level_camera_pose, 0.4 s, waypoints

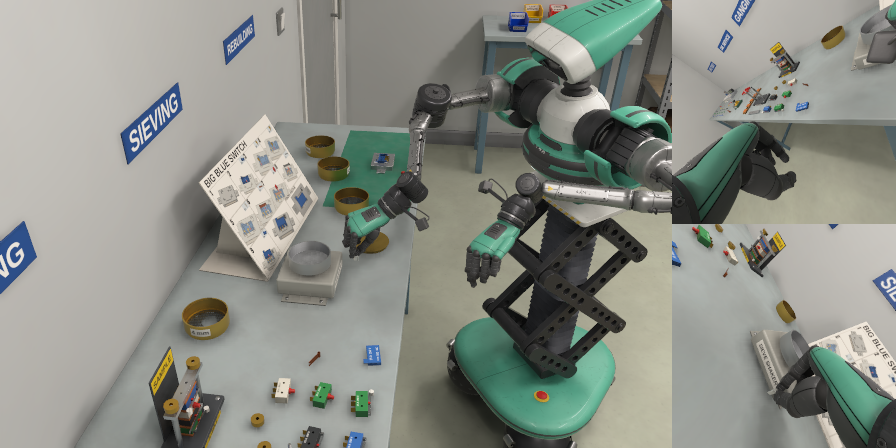R 23 894 1264, -30 95 13, -87 -21 -44, 0, tips 15 39 124, 17 51 125, 7 44 66, -9 40 58, -21 40 53. L 290 829 1065, -6 99 -13, 80 12 59, 6, tips 15 -32 124, 15 -62 125, 6 -44 74, -10 -40 66, -21 -39 60. Base. Camera 953, -1 54 84, 100 2 0
R506724566470595513413479456000t500500500i500500500m500500500r500500500l500500500 L572707516494599487580512559006t500500500i500500500m500500500r500500500l500500500 B500500500

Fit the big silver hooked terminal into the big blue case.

R509720569471595515411479460000t501508497i501491497m500501497r499501498l500501499 Lr500500499
